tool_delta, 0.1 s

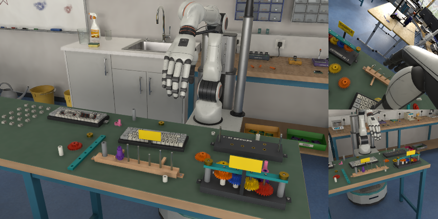R 83 382 1052, 0 100 0, -32 0 -95, 136, tips 21 -16 175, 30 148 177, 6 149 178, -18 150 173, -40 147 146. Base. Camera 1513, 0 41 91, 100 0 0

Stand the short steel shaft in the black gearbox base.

R500500500500500500500t500500500i499500500m500491501r500495501l500500500 B500500500
